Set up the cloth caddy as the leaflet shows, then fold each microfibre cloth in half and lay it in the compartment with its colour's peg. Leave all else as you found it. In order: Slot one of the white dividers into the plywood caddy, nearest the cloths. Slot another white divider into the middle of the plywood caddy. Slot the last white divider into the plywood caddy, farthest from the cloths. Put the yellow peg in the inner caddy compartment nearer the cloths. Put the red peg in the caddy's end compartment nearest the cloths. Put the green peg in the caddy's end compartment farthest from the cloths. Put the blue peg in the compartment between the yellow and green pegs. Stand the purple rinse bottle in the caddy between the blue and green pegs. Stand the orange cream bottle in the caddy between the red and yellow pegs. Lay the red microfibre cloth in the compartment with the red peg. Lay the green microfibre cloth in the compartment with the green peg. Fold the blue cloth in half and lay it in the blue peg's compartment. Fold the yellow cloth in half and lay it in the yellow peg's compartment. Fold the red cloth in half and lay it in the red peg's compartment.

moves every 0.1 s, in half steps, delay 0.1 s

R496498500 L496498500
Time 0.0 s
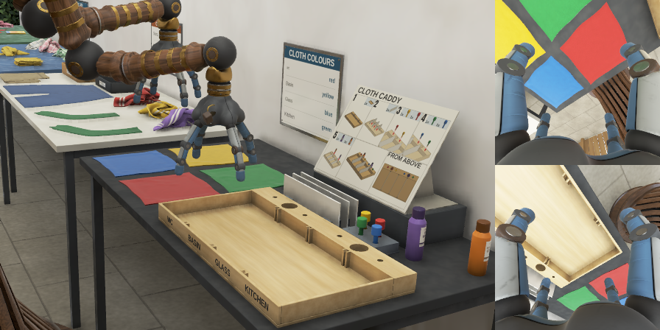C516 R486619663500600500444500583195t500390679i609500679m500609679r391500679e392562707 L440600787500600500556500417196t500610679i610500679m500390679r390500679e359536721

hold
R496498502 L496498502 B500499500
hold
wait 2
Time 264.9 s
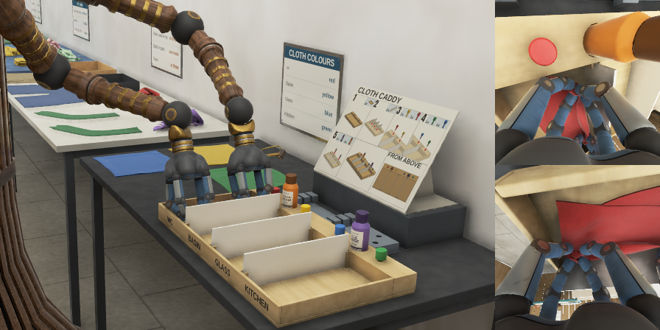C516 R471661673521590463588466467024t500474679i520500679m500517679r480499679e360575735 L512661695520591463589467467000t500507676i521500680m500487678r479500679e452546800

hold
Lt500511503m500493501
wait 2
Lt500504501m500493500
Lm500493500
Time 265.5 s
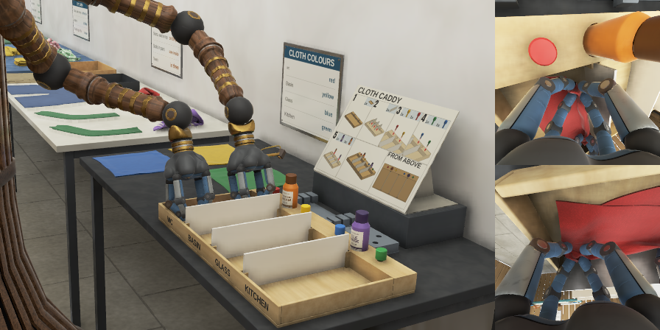C516 R471661673521590463588466467025t500473679i520500679m500517679r480499679e360575735 L512661695520591463589467467015t500517679i520500679m500482679r480500679e452546800

Lm500493500
Lm500494501
hold
hold
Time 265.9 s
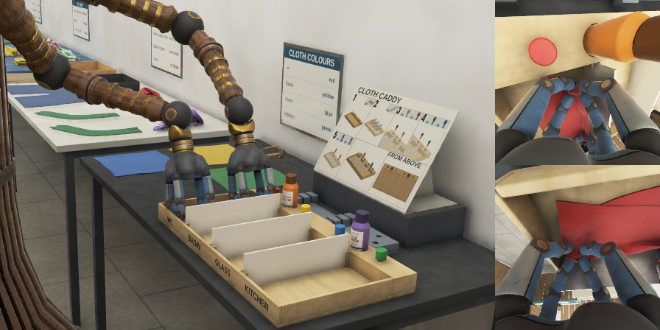C516 R471661673521590463588466467025t500473679i520500679m500517679r480499679e360575735 L512661695520591463589467467022t500517679i520500679m500475679r480500679e452546800

R500496498 L498496498500502500500
R500492498502500502500 L498490498
R498486498 L498484498
R498480498 L496480498
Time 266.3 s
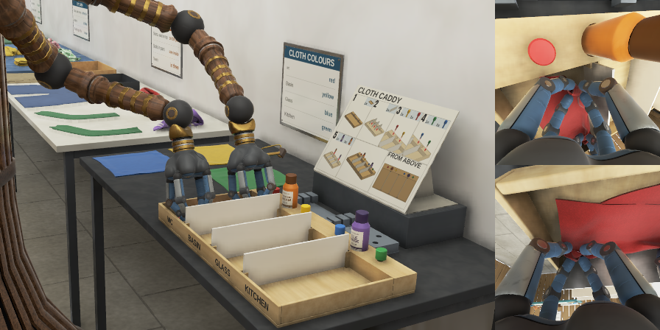C516 R471660673520591463588467467025t500473679i520500679m500517679r480499679e361574735 L512660695520591463588467467025t500517679i520500679m500473679r480500679e452546800

R498474498502500502500 L496474498502500502500
R498472496 L498470498504500502500e510476495
R500472496502500502500 L500470498e510474497
R500470496504500502500 L498472498502500502500
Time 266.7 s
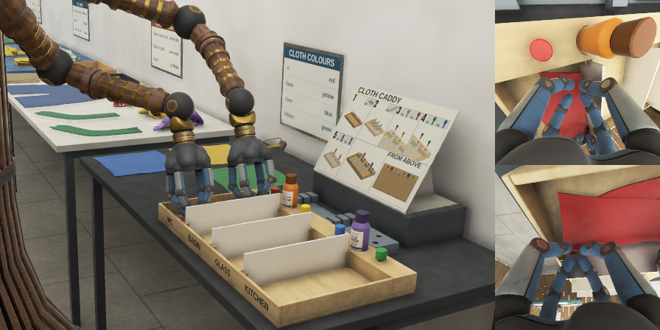C516 R471654673519592465589469466025t500473679i520500679m500517679r480499679e362572736 L512654695520591464588468466025t500517679i520500679m500473679r480500679e453542801

R498470498504500502500 L496472498504500504500
R496472500504500502500 L498470500506500503500
R496472498504500504500 L496470500506500503500
R496472498506500503500 L496470500506500503500
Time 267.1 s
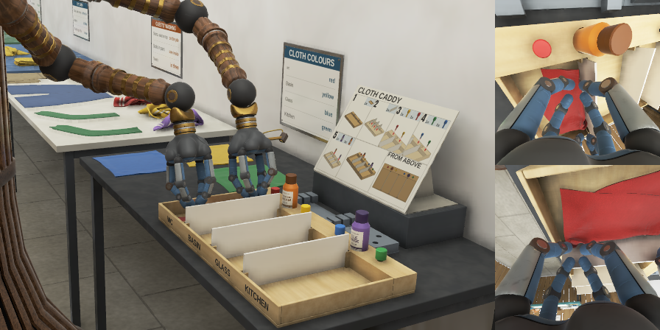C516 R471648673518593468589471466025t500473679i520500679m500517679r480499679e363569738 L512648696517593468589471465025t500517679i520500679m500473679r480500679e455537801

R496472500506500503500 L498472502506500503500
R494472503506500503500 L498472502506500503500
R494472501506500503500 L498472502506500503500
R494472501506500503500 L496472502506500503500
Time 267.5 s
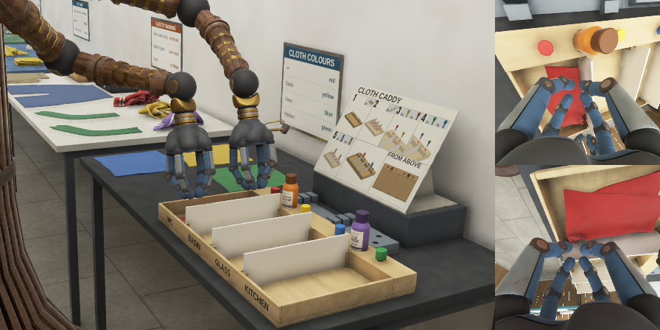C516 R470642673515595472590475464025t500473679i520500679m500517679r480499679e366565740 L512642697515595472590475464025t500517679i520500679m500473679r480500679e457532800

R496474500508500503500e527474509 L496472502508500503500
R494472501508500503500 L498470502508500503500
R494472501506500503500 L498472500507500505500e510476483
R496474500507500505500 L496472502507500505500
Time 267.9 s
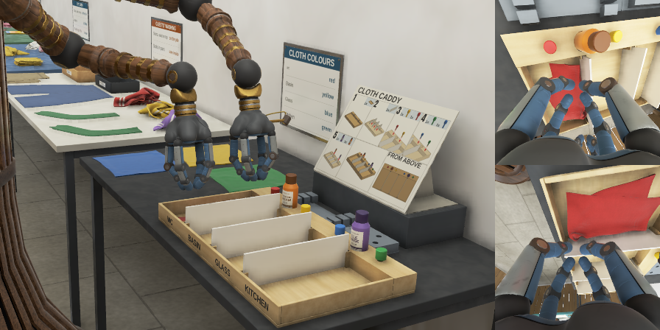C516 R469637674513597477591479463025t500473679i520500679m500517679r480499679e370560743 L512636698513596476590479463025t500517679i520500679m500473679r480500679e458527799

R496474500507500505500 L498470502508500503500
R494472501506502503500 L498474502508500503500
R494474501506500503500 L498476502506500503500
R496480500504500504500 L496478502504500504500
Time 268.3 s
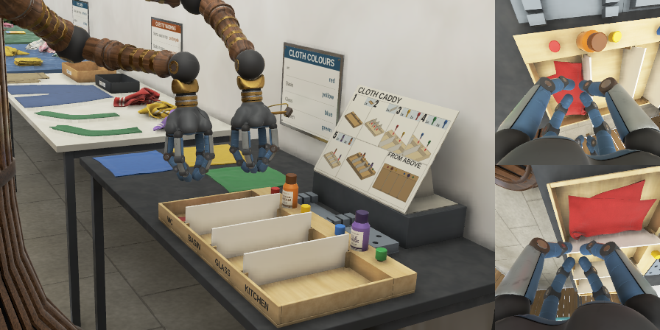C516 R468630675510598483591484462025t500473679i520500679m500517679r480499679e373556744 L512630699510598482591484462025t500517679i520500679m500473679r480500679e460521797

R496486500502500502500 L496484500504500502500
R496490500502500502500 L498490498
hold
hold
